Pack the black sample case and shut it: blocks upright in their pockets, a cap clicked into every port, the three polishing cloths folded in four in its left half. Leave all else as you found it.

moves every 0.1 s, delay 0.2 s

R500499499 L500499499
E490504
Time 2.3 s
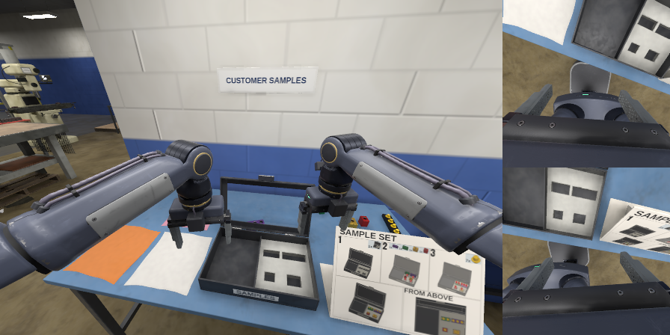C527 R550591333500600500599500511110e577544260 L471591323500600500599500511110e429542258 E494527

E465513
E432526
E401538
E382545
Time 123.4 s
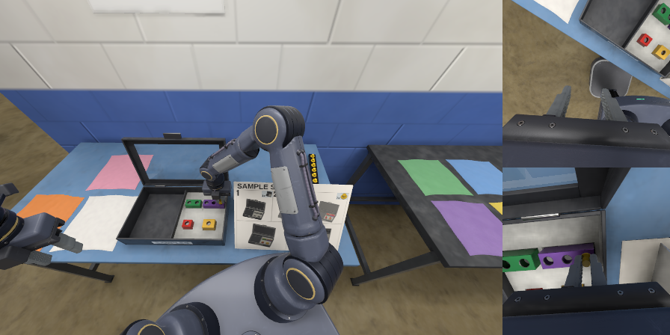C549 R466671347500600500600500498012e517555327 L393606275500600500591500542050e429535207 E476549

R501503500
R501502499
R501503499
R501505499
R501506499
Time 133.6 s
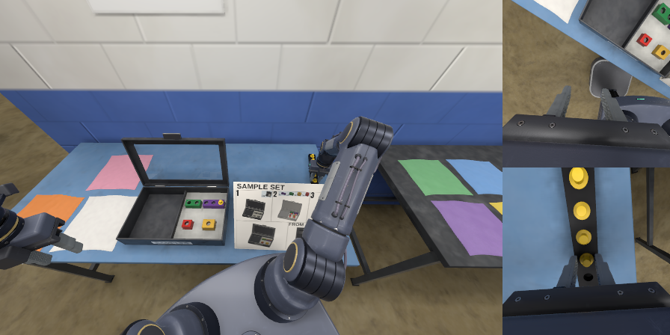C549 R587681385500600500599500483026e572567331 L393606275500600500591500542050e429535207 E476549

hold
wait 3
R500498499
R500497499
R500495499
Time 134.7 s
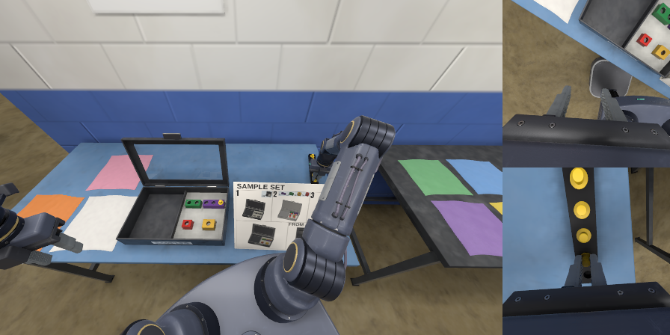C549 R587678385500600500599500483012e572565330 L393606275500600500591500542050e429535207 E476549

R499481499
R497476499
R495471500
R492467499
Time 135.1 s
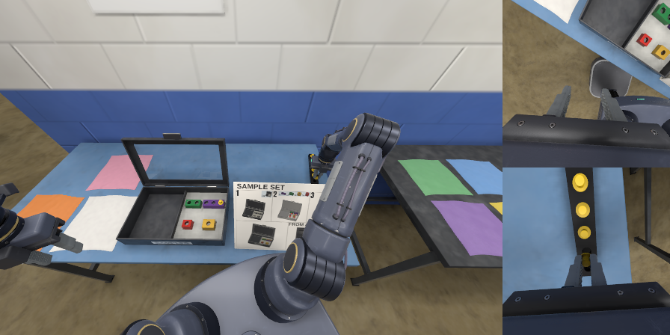C549 R587671385500600500599500483012e571561327 L393606275500600500591500542050e429535207 E476549

R488464499500499500500
R483460499
R479458499
R477458500499499500500
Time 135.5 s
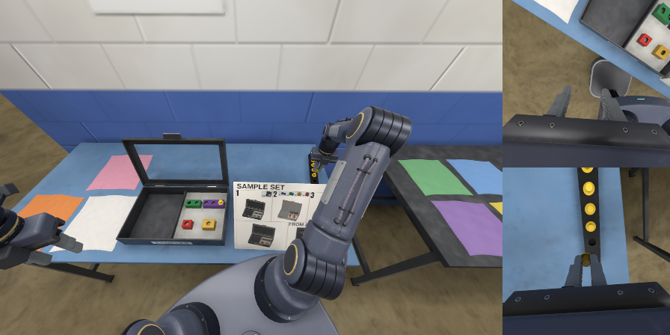C549 R581655385500600501599500484012e567553321 L393606275500600500591500542050e429535207 E476549

R475458500
R475459499500499500500
R473460498
R471466495500499500500
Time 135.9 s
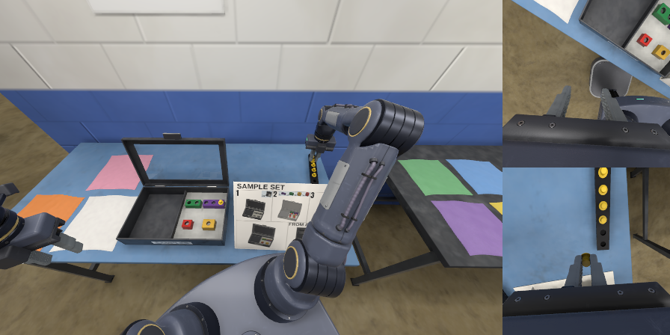C549 R571637385500600500599500485012e563546314 L393606275500600500591500542050e429535207 E476549

R467471493
R463478490500499501500
R459482486500498501500
R458486483
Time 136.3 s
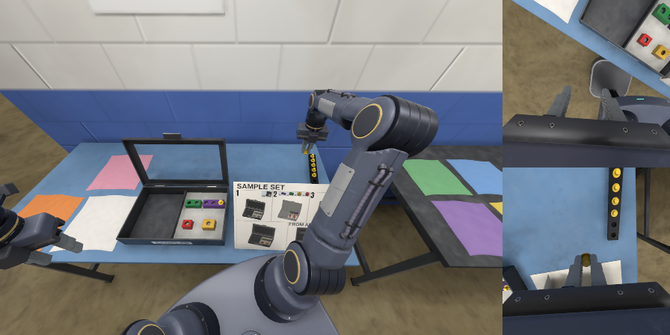C549 R557625383500600501599500487012e560542308 L393606275500600500591500542050e429535207 E476549

R456486483500499500500
R455487483500499500500
R455488483
R455488483500499500500
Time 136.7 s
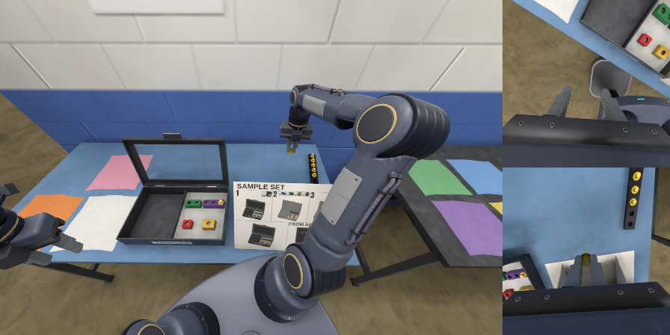C549 R538619376500600501599500489012e558539303 L393606275500600500591500542050e429535207 E476549

R457488483
R457488483499499501500
R456488483499498501500
R457488483
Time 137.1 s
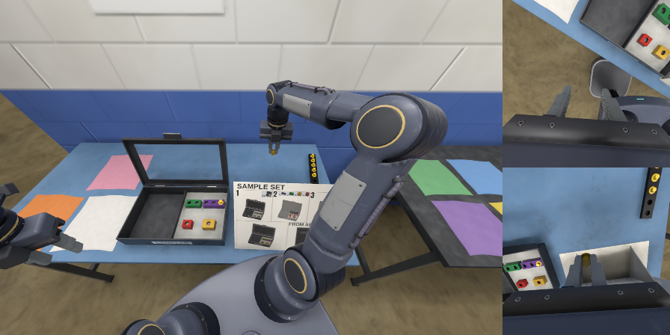C549 R518614369500600500599500490012e555538302 L393606275500600500591500542050e429535207 E476549

R456489482500499500500
R457493483500499500500
R456497484500498500500
R457503484
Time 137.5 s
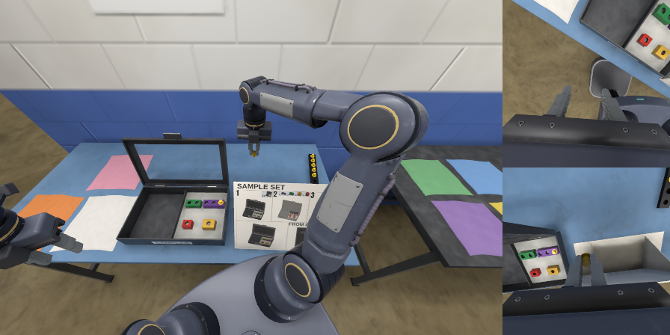C549 R499610362500600500600500492012e549537304 L393606275500600500591500542050e429535207 E476549

R457508483500498501500e483504512
R458511484501498501500
R458514484500498501500
R458516484500498500500
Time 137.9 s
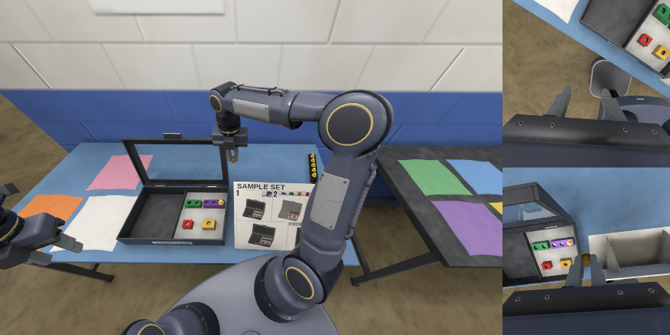C549 R480613355500600500600500494012e541539308 L393606275500600500591500542050e429535207 E476549

R460518485500498500500
R467520487
R474523490500499501500
R483528492
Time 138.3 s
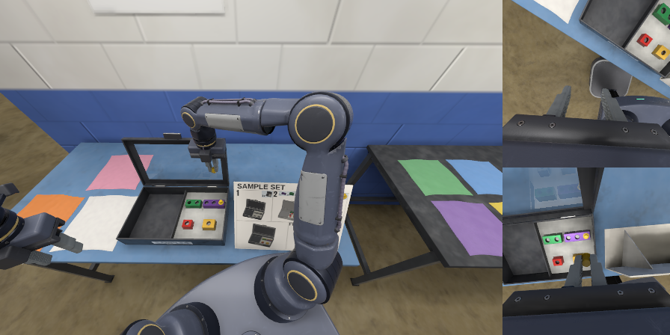C549 R463621349501600500600499497012e529542313 L393606275500600500591500542050e429535207 E476549

R491532495
R496536497
R500537499
R501536499
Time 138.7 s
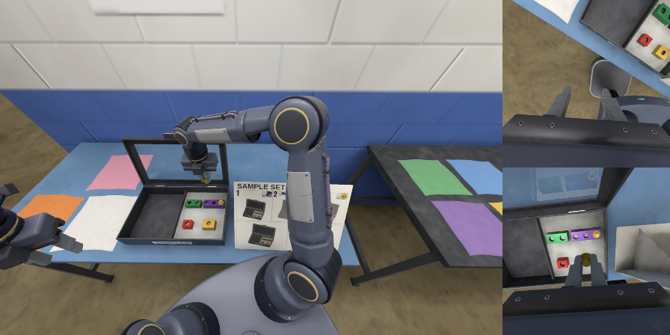C549 R457635347500600500600500498012e523545317 L393606275500600500591500542050e429535207 E476549

R501535499
R501532499
R502525499
R501517499
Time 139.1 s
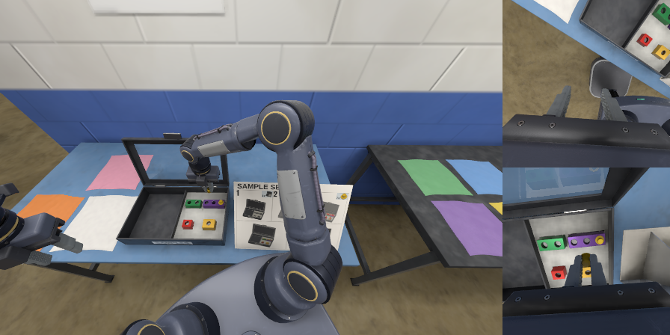C549 R457651347500600500600500498012e518549320 L393606275500600500591500542050e429535207 E476549

R501511499
hold
hold
hold
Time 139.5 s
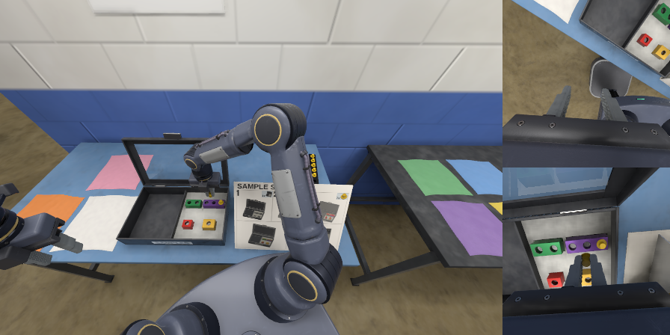C549 R457656347500600500600500498012e516551322 L393606275500600500591500542050e429535207 E476549

R501500499501499500500
hold
R501502500500500500500
R501504500
R501508500
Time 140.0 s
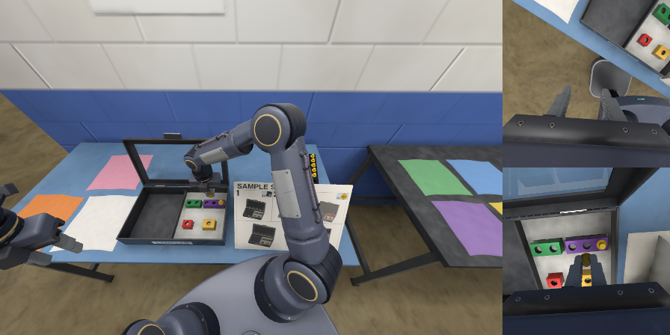C549 R457656347500600501600500498012e516551322 L393606275500600500591500542050e429535207 E476549

R502512500
R502515500
R502516500e497508508
R501515499
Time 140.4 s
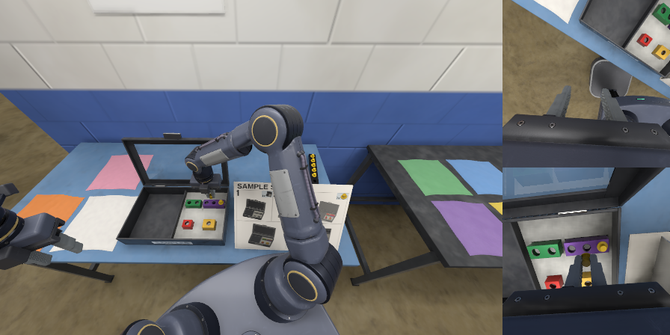C549 R458661347500600500600500498012e514553324 L393606275500600500591500542050e429535207 E476549

R501513499
R501509500
R502506500
hold
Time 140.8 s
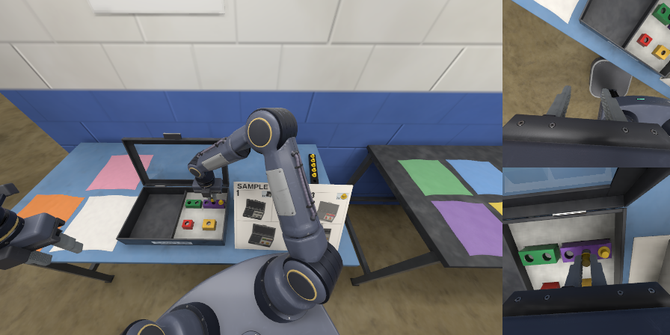C549 R458667347500600500600500498012e512556326 L393606275500600500591500542050e429535207 E476549

hold
hold
hold
hold
hold
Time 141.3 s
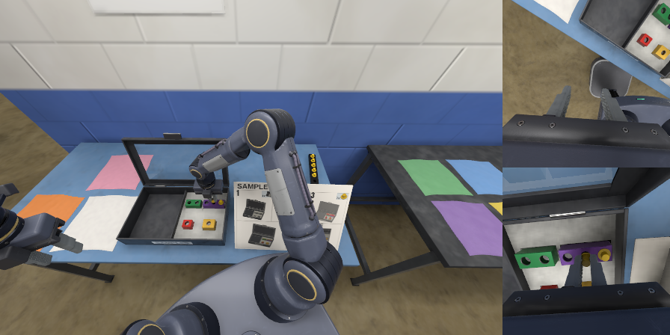C549 R458668347500600500600500498012e512557326 L393606275500600500591500542050e429535207 E476549

hold
R501500500
R501501499
R501501499
R501502499
R501503499
R501503499
R501502499
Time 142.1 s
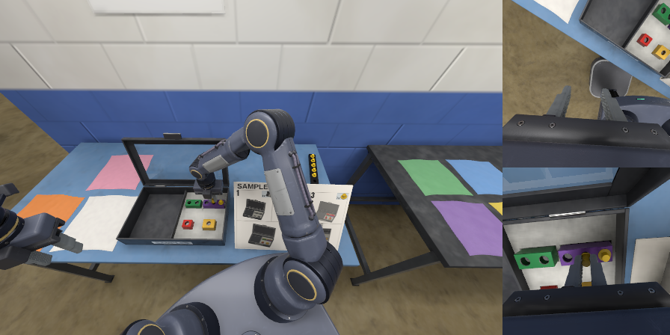C549 R458669347500600500600500498012e511557326 L393606275500600500591500542050e429535207 E476549

R501503500
R501503500
R501503500
R501503500
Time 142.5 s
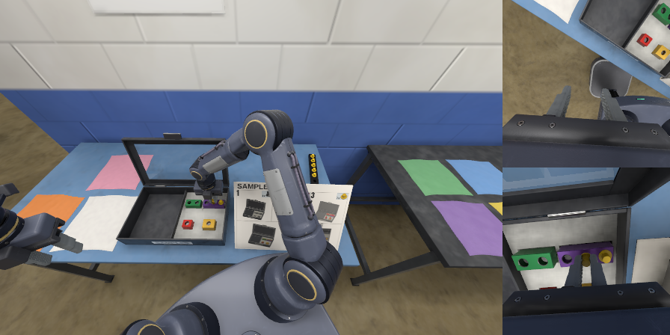C549 R458671347500600500600500498012e511558327 L393606275500600500591500542050e429535207 E476549

R501503500
R501502500
R501503500
R501504500
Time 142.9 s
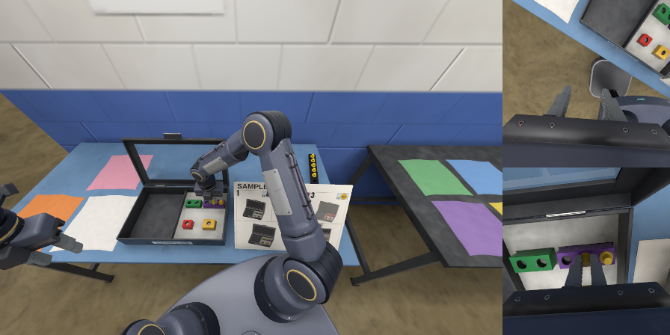C549 R458672347500600500600500498012e510558327 L393606275500600500591500542050e429535207 E476549

R501506500
R501507500
R501508500
R501509500
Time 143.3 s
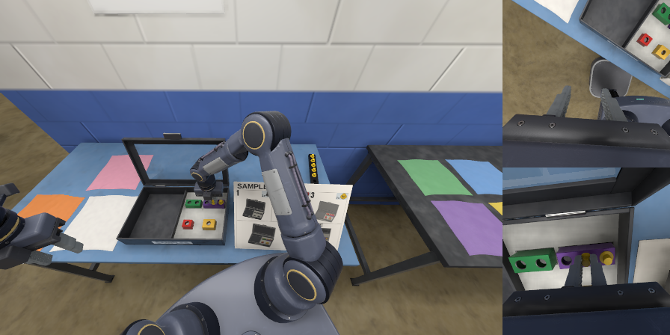C549 R458672348500600500600500498012e510559328 L393606276500600500591500542050e429535208 E476549

R502511500
R502512500
R501500500
hold
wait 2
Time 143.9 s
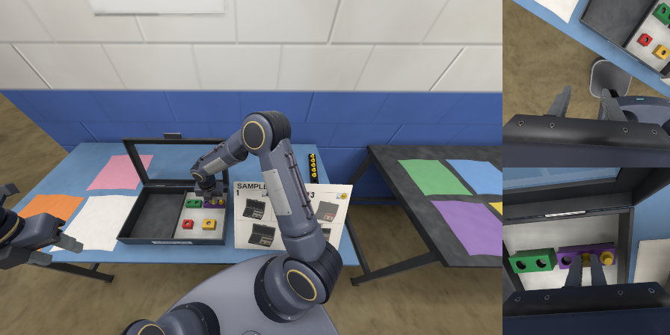C549 R458672347500600500600500498012e510559327 L393606275500600500591500542050e429535207 E476549

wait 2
R501498500
hold
R501497500
hold
R501497500
